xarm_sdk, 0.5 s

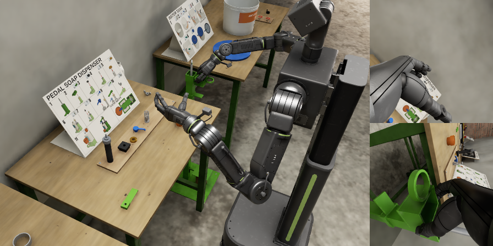R 579 -244 877, 60 -1 -80, -1 100 -1, 58, tips 13 5 105, 21 75 105, 6 75 105, -9 36 47, -18 35 42. L 429 366 1221, 55 -82 16, -83 -56 -6, 81, tips 13 10 103, 18 -89 104, 3 -89 105, -11 -90 102, -24 -88 86. Base. Camera -2 1195 1934, 31 -68 -67, -90 -44 3
right.set_servo_cartesian([578.9, -244.3, 876.9, -179.3, 37.0, -179.2])
right.set_gripper_position(606)
right.move_thumb(12.6, 5.1, 104.6)
right.move_index(20.6, 75.1, 105.3)
right.move_middle(6.4, 75.3, 105.3)
right.move_ring(-8.7, 36.4, 46.7)
right.move_little(-18.4, 35.4, 42.3)
left.set_servo_cartesian([429.0, 366.0, 1221.2, -20.2, -80.1, 144.1])
left.set_gripper_position(850)
left.move_thumb(12.6, 10.3, 103.3)
left.move_index(17.8, -89.0, 104.3)
left.move_middle(3.3, -89.5, 105.3)
left.move_ring(-10.6, -90.1, 102.1)
left.move_little(-23.7, -87.9, 85.7)
base.move(0.0, 0.0, 0.0)

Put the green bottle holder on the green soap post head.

right.set_servo_cartesian([577.9, -243.6, 815.2, -179.3, 37.1, -179.3])
right.set_gripper_position(449)
right.move_thumb(15.6, 49.1, 91.6)
right.move_index(18.5, 51.7, 102.5)
right.move_middle(4.4, 52.8, 100.1)
right.move_ring(-9.1, 35.8, 46.4)
right.move_little(-18.1, 35.4, 42.2)
left.set_servo_cartesian([428.9, 366.0, 1221.3, -20.3, -80.1, 144.2])
base.move(0.0, -0.1, 0.0)
